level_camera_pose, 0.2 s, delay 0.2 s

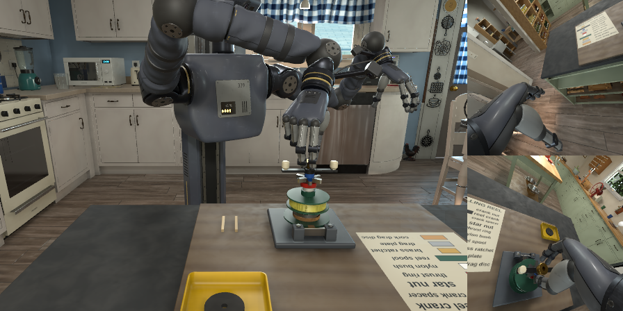R 153 183 596, 0 100 0, -48 0 -88, 29, tips 14 24 124, 24 68 125, 7 68 125, -10 41 57, -22 41 52. L 499 132 1004, 0 100 0, -51 0 86, 96, tips 15 12 123, 21 -106 124, 4 -106 125, -13 -107 122, -28 -104 102. Base. Camera 344, 0 28 96, 100 0 0
R538546399500600500452500412029t500500500i500500500m500500500r500500500l500500500 L625533501500600500449500586096t500500500i500500500m500500500r500500500l500500500 B500500500

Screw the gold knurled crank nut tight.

R538546399500600500543500410031t500499500i500501500m500502500r500499505l501498507
